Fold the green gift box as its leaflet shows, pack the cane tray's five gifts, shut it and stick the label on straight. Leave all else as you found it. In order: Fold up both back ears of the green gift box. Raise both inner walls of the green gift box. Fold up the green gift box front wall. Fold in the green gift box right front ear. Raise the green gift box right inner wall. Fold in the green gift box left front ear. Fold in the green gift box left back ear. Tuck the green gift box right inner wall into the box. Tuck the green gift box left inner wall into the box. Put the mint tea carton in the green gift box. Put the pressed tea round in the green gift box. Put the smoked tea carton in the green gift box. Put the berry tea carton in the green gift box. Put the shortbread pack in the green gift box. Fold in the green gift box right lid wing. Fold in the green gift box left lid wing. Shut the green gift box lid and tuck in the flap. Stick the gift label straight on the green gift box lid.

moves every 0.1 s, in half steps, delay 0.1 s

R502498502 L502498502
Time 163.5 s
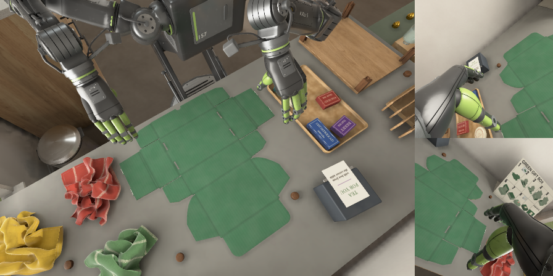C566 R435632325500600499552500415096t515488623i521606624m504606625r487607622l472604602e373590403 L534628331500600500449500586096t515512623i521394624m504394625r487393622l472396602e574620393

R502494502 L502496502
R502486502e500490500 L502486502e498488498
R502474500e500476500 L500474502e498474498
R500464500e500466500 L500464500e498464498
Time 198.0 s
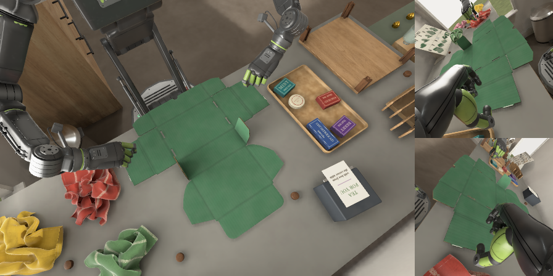C566 R421670310511599504592488537029t515516607i516578608m506544574r490540566l478539560e341628346 L531670379491599492574512567029t516484607i516422607m506457574r490460566l479461560e543617470

R499498502
hold
hold
L499500502
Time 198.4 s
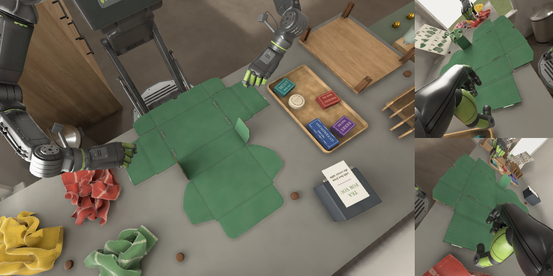C566 R421670310511599504592488537029t515516607i516578608m506544574r490540566l478539560e341628346 L531670379491599492574512566029t516484607i516422607m506457574r490460566l479461560e543617470

hold
hold
L499500502
hold
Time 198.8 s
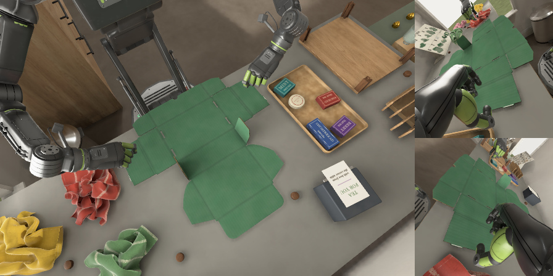C566 R421671310511599504592488537029t515516607i516578608m506544574r490540566l478539560e341628346 L531671379491599492574512566029t516484607i516422607m506457574r490460566l479461560e543617469

hold
R502506494 L498508499
R505522484 L497522498
R509532482500502500500 L495534497
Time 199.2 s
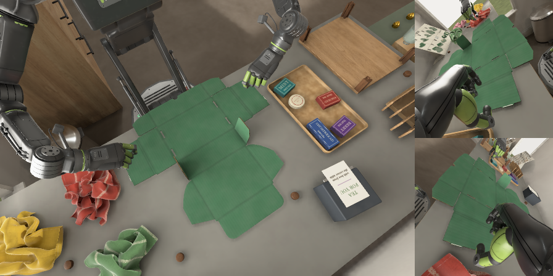C566 R422672309511599504592488537029t515516607i516578608m506544574r490540566l478539560e341628346 L531672379491599492574512566029t516484607i516422607m506457574r490460566l479461560e542618469

R509534482 L495536497500502500500
R505534484 L496536500
R503536492 L499534502
R501532498 L499528502
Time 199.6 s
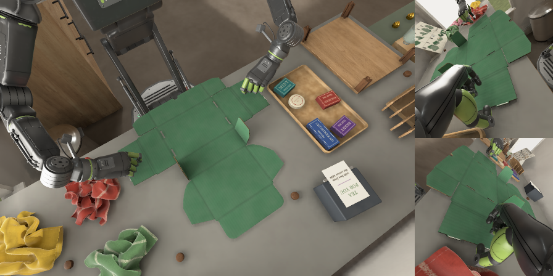C566 R423680304511599505592488536029t515516607i516578608m506544574r490540566l478539560e346631345 L530681378490599492574512566029t516484607i516422607m506457574r490460566l479461560e541622467

R499524502 L499520502
R502512504 L496512500
R507504507 L489504495
R512504510 L485500493
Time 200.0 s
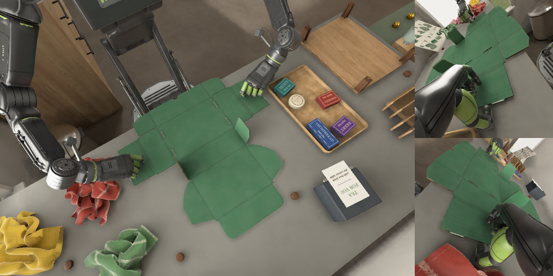C566 R424684305511599504592488536029t515516607i516578608m506544574r490540566l478539560e348633346 L530684378491599492574512566029t515484607i516422607m506457574r490460566l479461560e539624467

R514502511t501500500 L485500490
R511498509 L488496493t501500500
R511492509 L487488494
R509484508 L489482495t501497499
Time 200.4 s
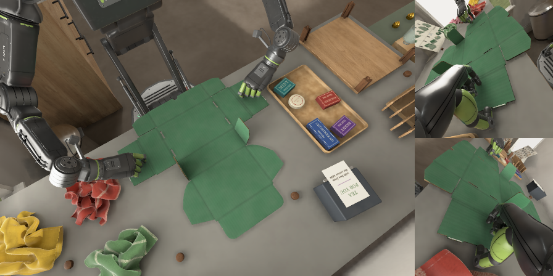C566 R425684305511599504593489536032t515514608i516578608m506544574r490540566l478539560e349633346 L528684377491599492574512566032t516487608i516422607m506457574r490460566l479461560e539624466

R506478509 L490478496
R508472510t501504498 L489472495t500495498
R514468511t502505498 L484466492
R519464515t502506497 L479462489t500494497
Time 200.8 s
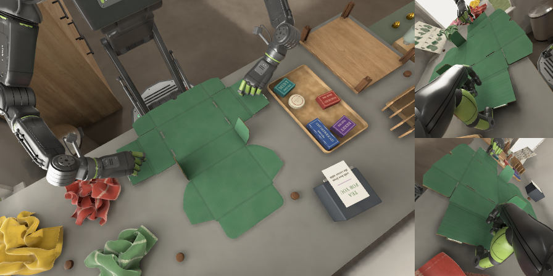C566 R426679306511599504592489536033t515513608i516578608m506544574r490540566l478539560e348632345 L528680376491599492574512566033t516487608i516422607m506457574r490460566l479461560e540623466

R524462518 L474462486
R531464522t501507496 L468464482t500493496
R536470525 L462468478
R538478529t500506497 L458476476t499494497
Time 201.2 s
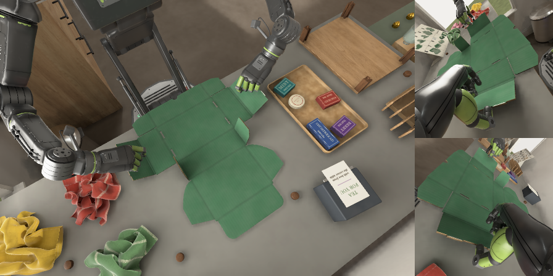C566 R430670308511599503593489536029t517516607i516578608m506544574r490540566l478539560e348630343 L524670374492599492574511566029t517484607i516422607m506457574r490460566l479461560e542620465

R543488529 L458486473e500502481
R544496528 L458496473
R542502527 L459500472
R537500531504500490500t500498500 L458500473495500508500t500502500
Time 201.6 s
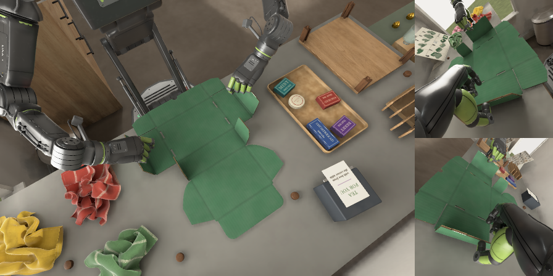C566 R437667313511599504592488536025t516521605i516578608m506544574r490540566l478539560e351631343 L516668370491599493574512566025t516479605i516422607m506457574r490460566l479461560e542620462

R533504545508500479500t500497501 L452504475485498516500
R531516553510500473500t500496501 L451514476480500520500t500503501
R529522547509500475500e497530531 L456522479481500519500t500503501
R522518533506500483500t500497500 L470518484487500513500t500503501
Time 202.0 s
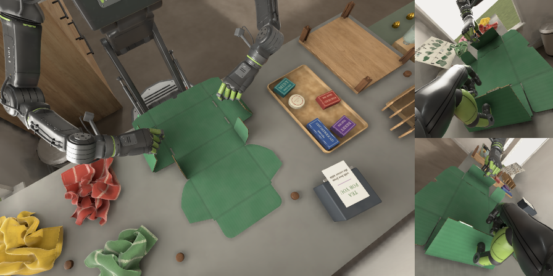C566 R446670323527596510589471535028t516517606i516578608m506544574r490540566l478539560e352637348 L506670363478596481572529564028t516482606i516422607m506457574r490460566l479461560e537628460

R510508514 L486510491t500502500
R502502504501502498500 Lt500502500
hold
R499498502
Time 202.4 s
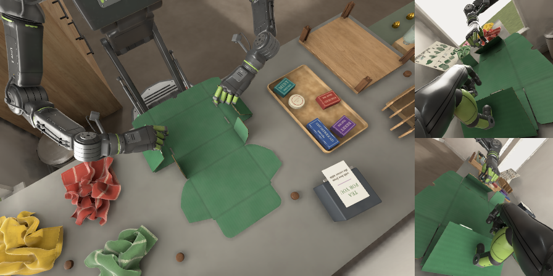C566 R448672324530595511588468534029t516516607i516578608m506544574r490540566l478539560e352639350 L504672362476595479571532563030t516484607i516422607m506457574r490460566l479461560e536630459

hold
R483486501498500503500 L510484511502500497500
R457468501494502513500 L526464523509502489500
R444450495495502516500 L537448531510502488500t501500500
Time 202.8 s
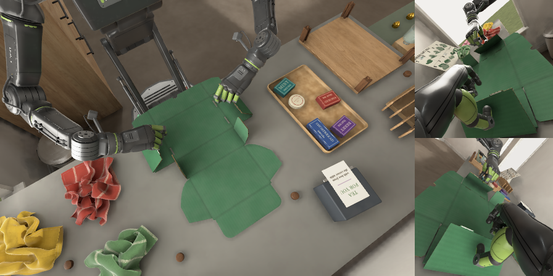C566 R445670324528595510589470534030t516516607i516578608m506544574r490540566l478539560e351638350 L506670363478596481572530563030t515485607i516422607m506457574r490460566l479461560e537629460

R449440487 L537440528
R468444506499510502500 L515442498506506494500
R491458544498524503500 L485452453511516486500
R506474570500532504500 L458464424513520482500t500499500
